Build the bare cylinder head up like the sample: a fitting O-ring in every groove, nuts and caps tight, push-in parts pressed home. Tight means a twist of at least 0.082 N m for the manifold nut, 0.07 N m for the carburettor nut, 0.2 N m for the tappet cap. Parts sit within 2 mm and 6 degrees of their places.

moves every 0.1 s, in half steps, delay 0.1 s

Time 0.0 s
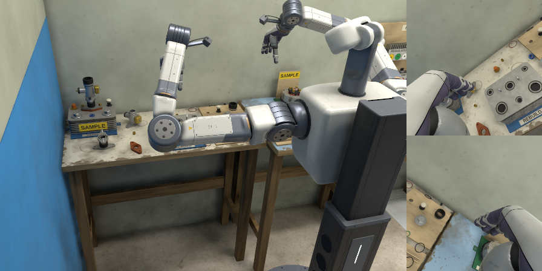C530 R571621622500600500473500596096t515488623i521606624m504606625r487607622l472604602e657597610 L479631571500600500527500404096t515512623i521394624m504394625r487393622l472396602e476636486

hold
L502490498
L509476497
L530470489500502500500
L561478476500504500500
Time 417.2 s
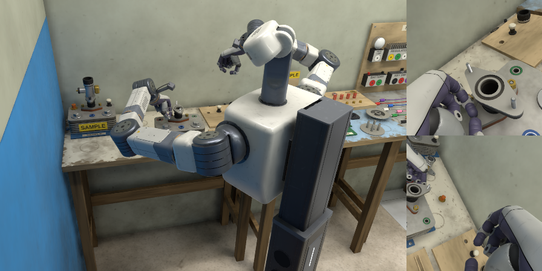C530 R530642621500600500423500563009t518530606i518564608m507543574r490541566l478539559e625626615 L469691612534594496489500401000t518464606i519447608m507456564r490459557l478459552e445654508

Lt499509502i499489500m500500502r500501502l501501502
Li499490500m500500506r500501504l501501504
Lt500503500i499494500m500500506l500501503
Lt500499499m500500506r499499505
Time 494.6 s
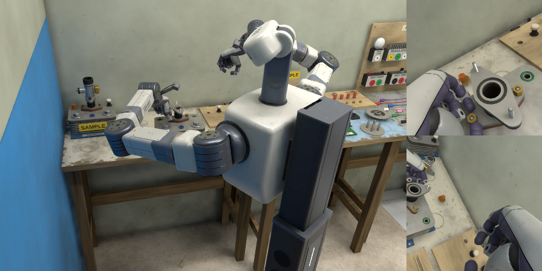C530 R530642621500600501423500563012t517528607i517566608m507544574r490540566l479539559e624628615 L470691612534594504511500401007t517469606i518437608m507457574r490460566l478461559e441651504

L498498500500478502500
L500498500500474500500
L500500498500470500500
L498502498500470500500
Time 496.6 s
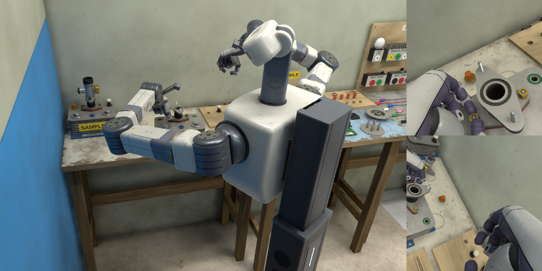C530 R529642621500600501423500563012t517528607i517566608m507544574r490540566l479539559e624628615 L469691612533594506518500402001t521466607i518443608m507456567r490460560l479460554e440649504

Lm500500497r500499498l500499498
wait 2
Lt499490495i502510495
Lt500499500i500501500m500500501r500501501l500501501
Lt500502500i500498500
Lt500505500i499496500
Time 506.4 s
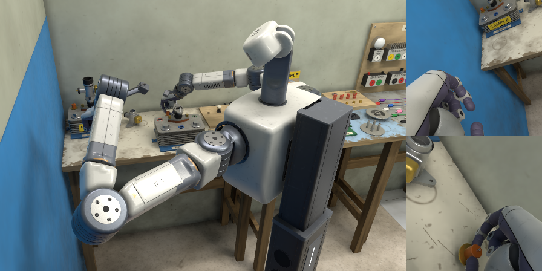C530 R464708651500600500428500570005t517532606i519560609m507544563r490541557l479541551e562643618 L433642488500600501565500424007t518469607i518437608m506457574r490460566l479461560e452631394

hold
Rt501506497r500502499
hold
hold
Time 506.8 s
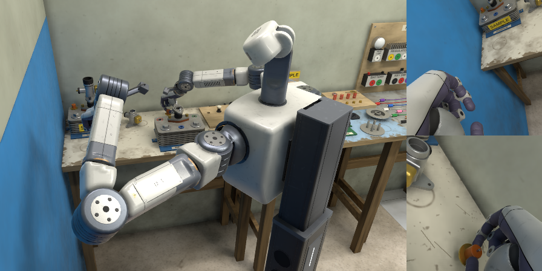C530 R464706651500600500428500570005t518532607i518560608m507545563r490543556l478542551e562642618 L433642488500600501565500424007t518469607i518437608m506457574r490460566l479461560e452631394

R500486500500502500500
R499468496500504502500
R496448485498506502500
R495438469497508504500e503468505
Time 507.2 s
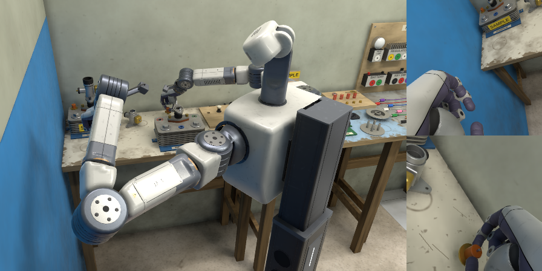C530 R464702650499600500430499571005t518532607i518560608m507545563r490543556l478542550e563641619 L433642488500600501565500424007t518469607i518437608m506457574r490460566l479461560e452631394

R491434444497510504500e506464503
R488442419497510504500e498468502 Le498500502
R483456400497512504500e484474497
R482470393498512502500
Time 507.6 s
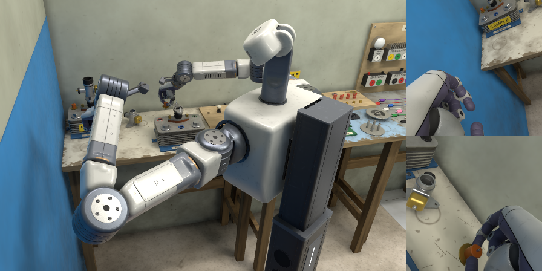C530 R462689638496600498435499576005t518532607i518560608m507545563r490543556l478542550e564635619 L433642488500600501565500424007t518469607i518437608m506457574r490460566l479461560e453630394

R482482402496512501500
R486494416496510501500
R490508439498506502500
R494520462498504502500
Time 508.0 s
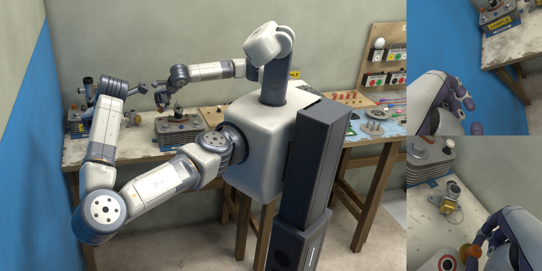C530 R458687617494600497441499581005t518532607i518560608m507545563r490543556l478542550e558633617 L433642488500600501565500424007t518469607i518437608m506457574r490460566l479461560e452631395

R499524484
R499518494
R500508500
hold
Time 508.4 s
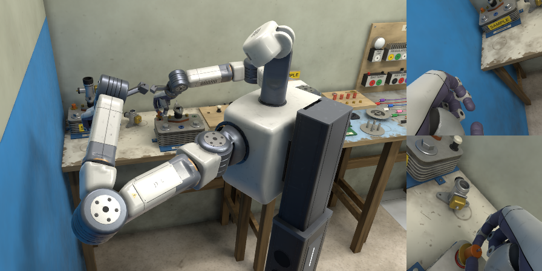C530 R458690615494600496442500581005t518532607i518560608m507545563r490543556l478542550e557635617 L433642488500600501565500424007t518469607i518437608m506457574r490460566l479461560e452631395

hold
hold
R500502500500500502500
R502506500499500506500
R502510500501500506500
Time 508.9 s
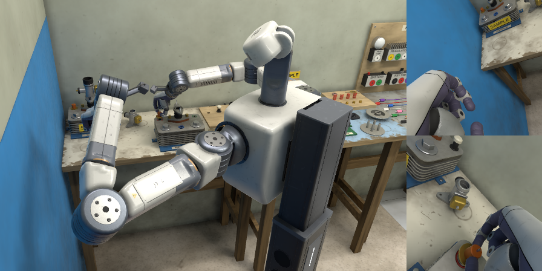C530 R458691615493600496442499581005t518532607i518560608m507545563r490543556l478542550e557635617 L433642488500600501565500424007t518469607i518437608m506457574r490460566l479461560e452631394

R502510502
R500510500500500502500
R500510500
R500510500
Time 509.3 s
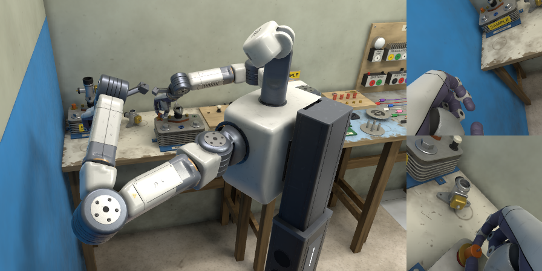C530 R458693616490599496442498582005t518532606i518560608m507545563r490543556l478542550e558637618 L433642488500600501565500424007t518469607i518437608m506457574r490460566l479461560e452631394

hold
hold
hold
hold
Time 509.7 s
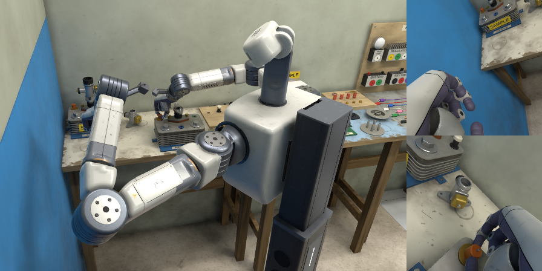C530 R458694616490599496442498581005t518532606i518560608m507545563r490543556l478542550e559637618 L433642488500600501565500424007t518469607i518437608m506457574r490460566l479461560e452631394

R500504500t500507496i502490494l500500501
R500510500t500512494i503485491m500500501r500500501
R500512500t500514493i503484490
R500516500t501514493
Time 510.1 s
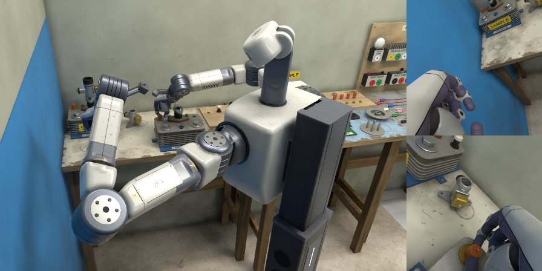C530 R458694615490599496442497581005t518532606i518560608m507545563r490543556l478542551e558638617 L433642487500600501565500424007t518469607i518437608m506457574r490460566l479461560e452631394

R500520500r500500499e498500500
R500524500m500500499e496502497 Le500500500
R500528500
R500532500
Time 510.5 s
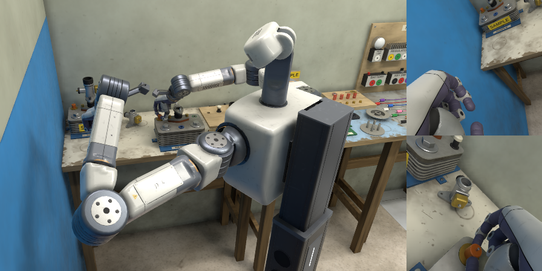C530 R458694615489599496442497581005t517532606i519560608m507545563r490543556l478542551e558637617 L433642487500600501565501424007t518469607i518437608m506457574r490460566l479461560e452631395

hold
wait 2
R500528500
R500534500
R500538500
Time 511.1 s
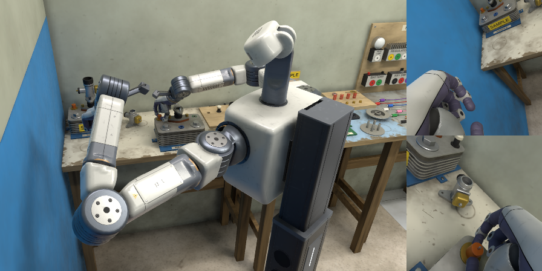C530 R458695615489599496442496581005t517532606i519560607m507545563r490543556l478542551e558638617 L433642487500600501565501424007t518469607i518437608m506457574r490460566l479461560e452631394

R500542500
R500546500
R500550500
hold
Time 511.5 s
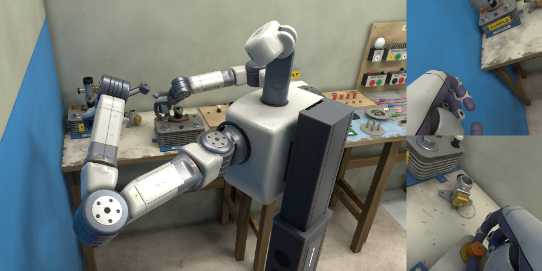C530 R458696615488599496442496581005t517533605i519561607m507545562r490543556l478542551e558639617 L434642487500600501565501424007t518469607i518437608m506457574r490460566l479461560e452631394

R500550502 L493504507498500500500
hold
hold
R498542502
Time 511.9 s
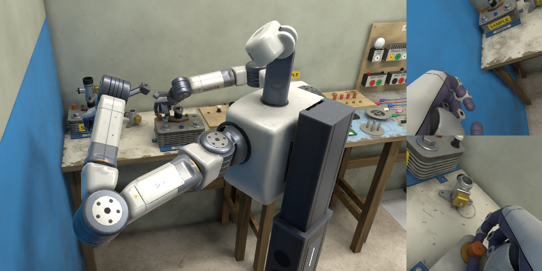C530 R458696615488599496442496581005t517533604i519561606m507545562r490543556l478542551e558639617 L434642487499600500565501424007t518469607i518437608m506457574r490460566l479461560e452631395

R498534502
R498528502
R500520502
R500512500
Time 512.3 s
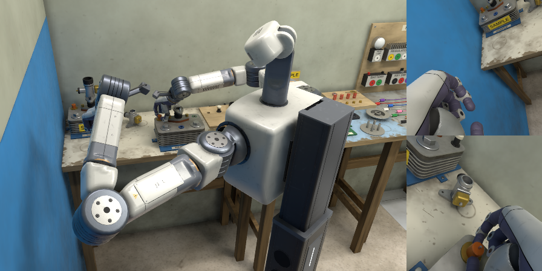C530 R458696615489599496442497581005t517533605i519561607m507545562r490543556l478542551e558639617 L433642487500600500565500424007t518469607i518437608m506457574r490460566l479461560e452631395

R498506500t501511496i501487495
R498506500t500504498i500496498
R500506500t500499499i500501499
Rt501496500i501504499
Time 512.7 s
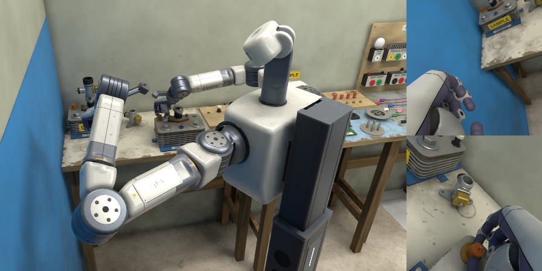C530 R458696615490599496442498581005t517533605i519561607m507545562r490543556l478542551e558638617 L433642487500600500565500424007t518469607i518437608m506457574r490460566l479461560e452631395

Rt500496500
hold
R500502500t500497500
R500496500t500497501
R500486500
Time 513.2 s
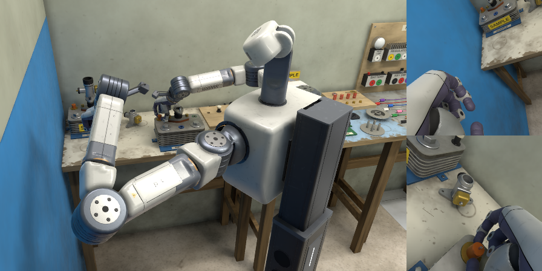C530 R458696615490599496442498581011t517529604i519564606m507545562r490543556l478542551e558638617 L433642488500600500565500424007t518469607i518437608m506457574r490460566l479461560e452631395

R502472502t500499501i500501501m500500501r500499501l500500501
R502464502i499502501m500499505r500498504l501498503e504478503
R504466501i498502501m500498507l501497505e506476503
R502474500m500498508r500499507l500499504
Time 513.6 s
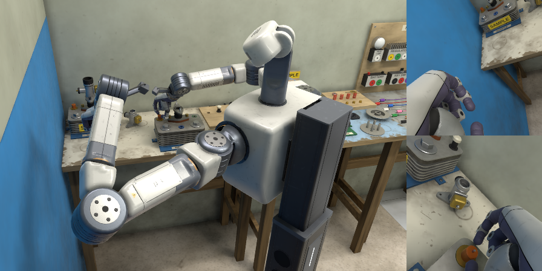C530 R458691616490599496442498581012t517527606i519565607m507545564r490542557l478542552e559636618 L433642488500600500565500424007t518469607i518437608m506457574r490460566l479461560e452631395

R502486500m499500506r500499505l500500502
Rt500500501m499500504r500499504l500500502
Rm500501503r500500502
Rr500500502
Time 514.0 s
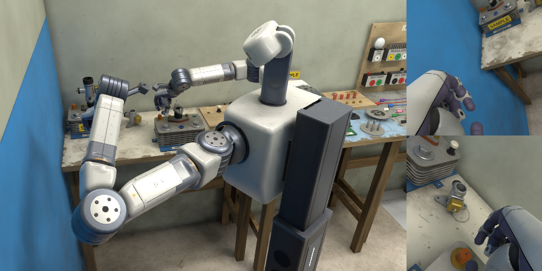C530 R459688616490599496442498581012t517527606i517566608m506543573r490540564l478540557e559634618 L433642488500600500565500424007t518469607i518437608m506457574r490460566l479461560e452631395

Rl501500502
R500492500t499495500i499505500
R500478500
R503458505t500496500l500499501
R509440508502498498500
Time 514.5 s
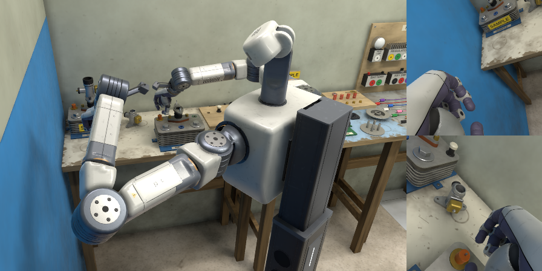C530 R459686616490599496442498581018t516524607i517570608m507544574r490540566l479540559e559633618 L433642488500600500565500424007t518469607i518437608m506457574r490460566l479461560e452631395

R527434521503496496500
R548440541503494496500e556470516
R569464559501494496500e576480519 Le502500498
R581492571500494498500e586496519
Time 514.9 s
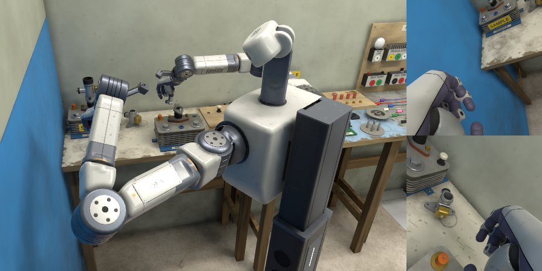C530 R464674620492600497440497580020t517523607i517571608m507544574r490540566l478539560e565627620 L433642487500600500565500424007t518469607i518437608m506457574r490460566l479461560e452631394

R585520571500494498500e593512516 Le498506502
R585528573500494498500e594516510
R585536571501494496500e586518505
R583534571503494496500e585516500
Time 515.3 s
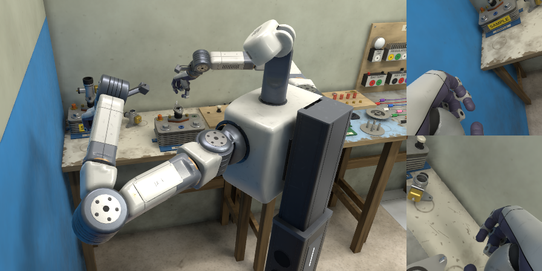C530 R481675634493600497437498577020t517523607i517571608m507544574r490540566l478539560e583628623 L433642488500600500565500424007t518469607i518437608m506457574r490460566l479461560e452631395

R585536571503494496500e582514496
R585534571503494496500e576512493
R585534571501494496500e566512491
R585534571501494496500e565512489
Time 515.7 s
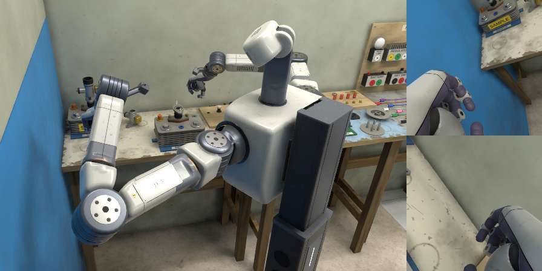C530 R500683651496600499433498574020t517523607i517571608m507544574r490540566l478539560e603632622 L433642488500600500565500424007t518469607i518437608m506457574r490460566l479461560e452631395

R583534571503494496500e557510487
R582536569503494496500e551512486
R572536563e541508489
R562538553500496498500
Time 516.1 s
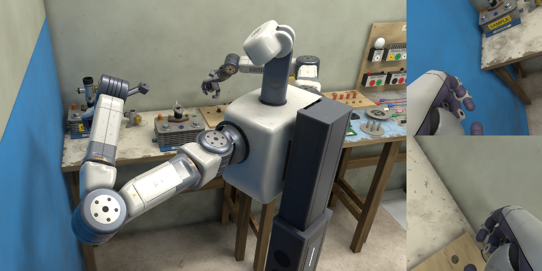C530 R515689663499600499430499571020t517523607i517571608m507544574r490540566l478539560e611633620 L433642488500600500565500424007t518469607i518437608m506457574r490460566l479461560e452631395

R544538538500496498500
R527536523
R512524510
R504512503
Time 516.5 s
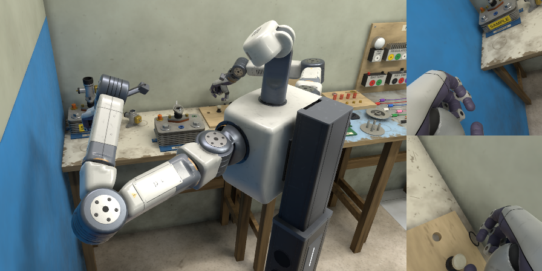C530 R525697672500600499428500570020t517523607i517571608m507544574r490540566l478539560e616635618 L433642488500600500565500424007t518469607i518437608m506457574r490460566l479461560e452631395

hold
hold
hold
hold
R500516500
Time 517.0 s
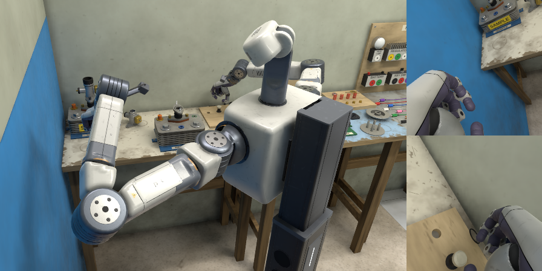C530 R525698672500600500428500570020t517523607i517571608m507544574r490540566l478539560e616636618 L433642488500600500565500424007t518469607i518437608m506457574r490460566l479461560e452631395

R500532500
R500546498
R500544500
R500536500
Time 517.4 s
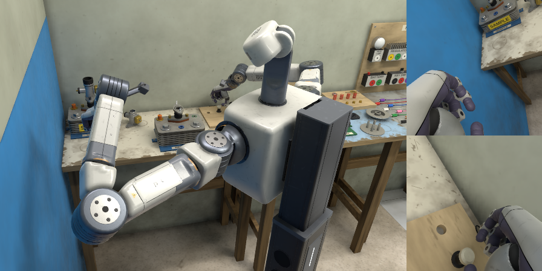C530 R525706672500600499428500570020t517523607i517571608m507544574r490540566l478539560e615638619 L433642488500600500565500424007t518469607i518437608m506457574r490460566l479461560e452631395

R500522500
R500510500502498500500
hold
R500500500500500500500
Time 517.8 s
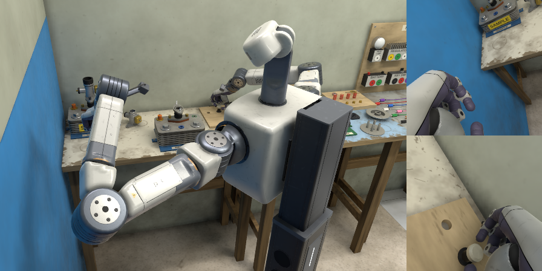C530 R525709672500600500428500569020t517523607i517571608m507544574r490540566l478539560e614639619 L433642488500600500565500424007t518469607i518437608m506457574r490460566l479461560e452631395

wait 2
Rt501505500i501495500
hold
Ri500495500
Ri500495500
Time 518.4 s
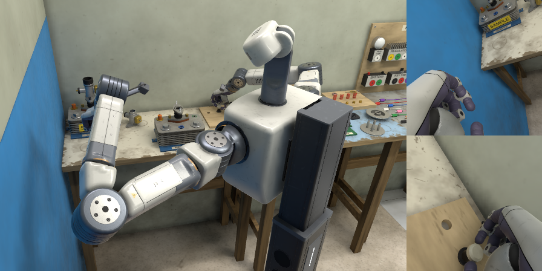C530 R525709672500600500428500570014t518527607i518567608m507544574r490540566l478539560e614639619 L433642488500600500565500424007t518469607i518437608m506457574r490460566l479461560e452631395

Rt500501500i501495500
Rt500502500i501495500
Rt499500500i500499500
Rt500501499i500498499m500500499l500500499
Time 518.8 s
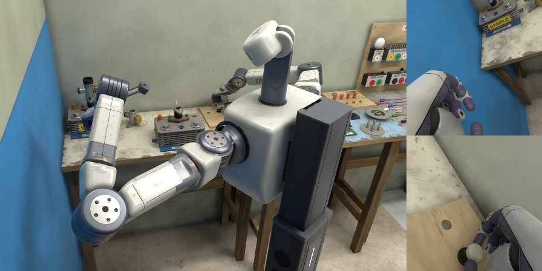C530 R525709672500600500428500570010t518528607i518563608m507544574r490540566l478539560e614639619 L433642488500600500565500424007t518469607i518437608m506457574r490460566l479461560e452631395

Rt500504497i500496497m500500497r500500497l501500498
R500500500t501506497i501494497l501501497
Rm500500497r500500497
Rt500506498i501492497m500500497r500500497l501501497
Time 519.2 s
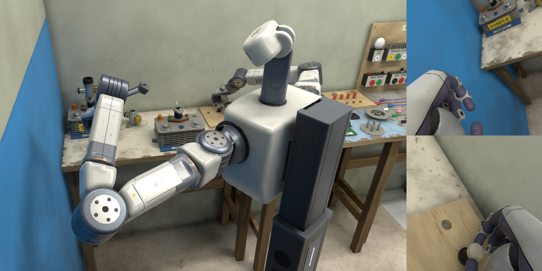C530 R525709672500600500428500570009t518530606i518562607m507544572r490540563l479539557e614639619 L433642488500600500565500424007t518469607i518437608m506457574r490460566l479461560e452631395

Rm500500497r500500497
Rm500500497r500500497l500500498
Rm500500497r500500497l500500498
hold
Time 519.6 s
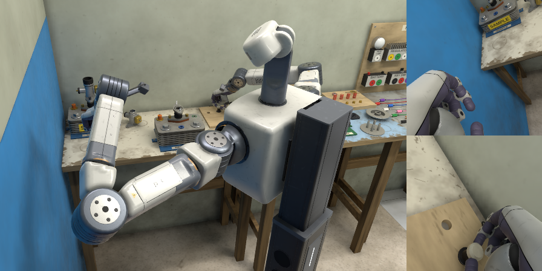C530 R525709672500600500428500570008t518530606i518563608m507544567r490540560l479540554e614639619 L433642488500600500565500424007t518469607i518437608m506457574r490460566l479461560e452631395

R500494500m500500497r500501497l500501498
R500488500
R500480500m500500497l500501498
R500478500
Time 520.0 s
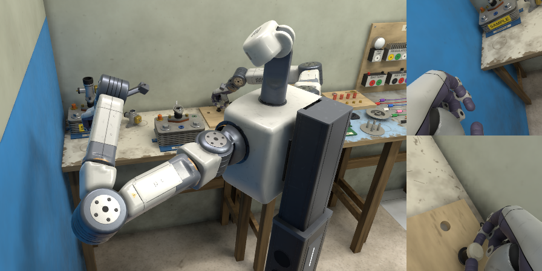C530 R525707672500600500428500570008t518530606i518563608m507544565r490541557l479541552e614639619 L433642488500600500565500424007t518469607i518437608m506457574r490460566l479461560e452631395

R500476500m500501498r499501499l500501499
R500478500
R500484500
Rt500505498r500502499
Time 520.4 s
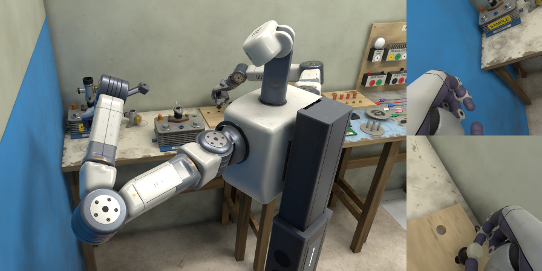C530 R525703672500600500428500570008t518530606i518563608m507545562r490542556l478542551e615638618 L433642488500600500565500424007t518469607i518437608m506457574r490460566l479461560e452631395

hold
hold
R497488495
R492474486
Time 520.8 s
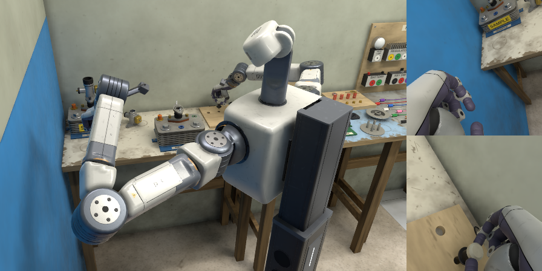C530 R525702672500600500428500570008t518530606i518563608m507545562r490543556l478542551e615637618 L433642488500600500565500424007t518469607i518437608m506457574r490460566l479461560e452631395

R481464468
R468464450500502502500e498486502
R453462429e489486504
R444464415500500502500e485488506
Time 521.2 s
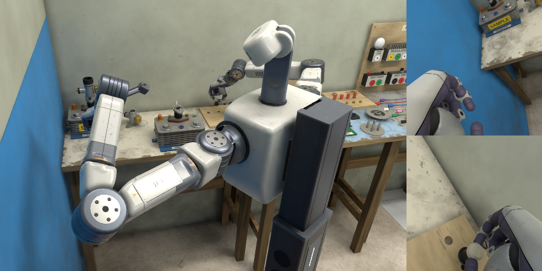C530 R520695664499600500429499570008t518530606i518563608m507545562r490543555l478542551e616636618 L433642488500600500565500424007t518469607i518437608m506457574r490460566l479461560e452631395

R439466406e476490508
R439468404500500502500e466488510
R439468404
R439470404
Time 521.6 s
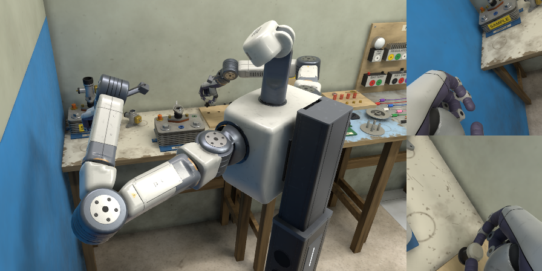C530 R508688646497600500429498570008t518530606i518563608m507545562r490543555l478542551e611633620 L433642488500600500565500424007t518469607i518437608m506457574r490460566l479461560e452631395

R444476413498500502500
R452488425
R465504445500500502500
R477518466500500502500
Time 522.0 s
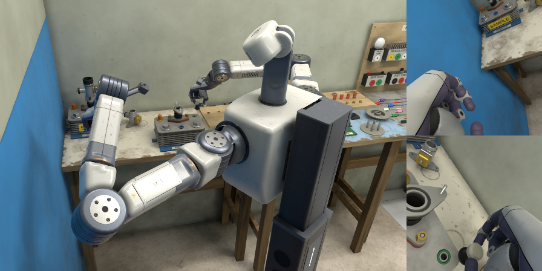C530 R498684629497600500429498570008t518530606i518563608m507545562r490543555l478542551e601632622 L433642488500600500565500424007t518469607i518437608m506457574r490460566l479461560e452631395

R491522484
R497518495
hold
hold
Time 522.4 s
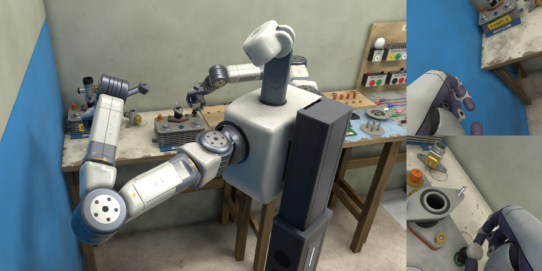C530 R496688626496600499429498570008t518530606i518563608m507545562r490543555l478542551e598634622 L433642488500600500565500424007t518469607i518437608m506457574r490460566l479461560e452631395

hold
R500500500
R502502500
R502506498
R500510498
R500510498
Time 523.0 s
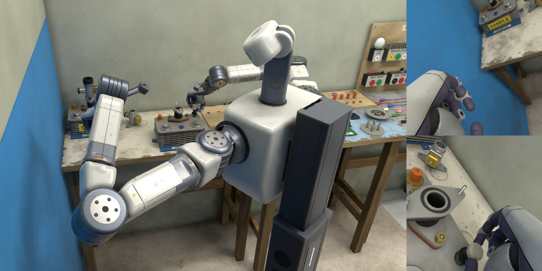C530 R496689626496600499429497570008t518530606i518563608m507545562r490543555l478542551e598635622 L433642488500600500565500424007t518469607i518437608m506457574r490460566l479461560e452631395

R500510500
R500510500
R500508500
hold
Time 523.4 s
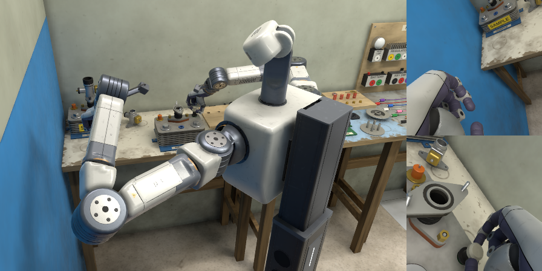C530 R496691625496600499429497570008t518530606i518563608m507545562r490543555l478542551e598636622 L433642488500600500565500424007t518469607i518437608m506457574r490460566l479461560e452631395

hold
hold
R500506500t501509496i503488494m500500501r500500501e494492501
R500512500t501513494i503484492e496496501 Le502500498
